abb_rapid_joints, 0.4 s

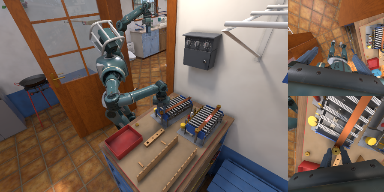R joints 35 91 -32 108 -88 92 131, 359 -466 1040, 1 1 -100, 92 -39 0, 27. L joints 160 9 -135 55 -23 115 -148, 395 131 1448, 0 0 -100, 0 -100 0, 110. Torso joints 452. Base. Camera 191 -1169 1683, 7 82 -57, 99 -14 -9
T_ROB_R: MoveAbsJ [35.4,91.2,-32.4,108.3,-87.7,92.1,130.5], vmax, fine, tool0;
T_ROB_R: g_MoveTo 26.8;
T_ROB_L: MoveAbsJ [160.1,9.3,-134.8,55.0,-22.6,115.1,-147.8], vmax, fine, tool0;
T_ROB_L: g_MoveTo 110.0;
Set_torso [451.6];
Set_base [0.0,0.0,0.0];

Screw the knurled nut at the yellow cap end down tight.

T_ROB_R: MoveAbsJ [35.1,91.3,-32.1,108.2,-87.9,92.1,156.5], vmax, fine, tool0;
T_ROB_R: g_MoveTo 0.4;
T_ROB_L: MoveAbsJ [160.1,9.2,-134.8,54.9,-22.5,115.1,-147.8], vmax, fine, tool0;
Set_base [0.0,-0.1,0.0];
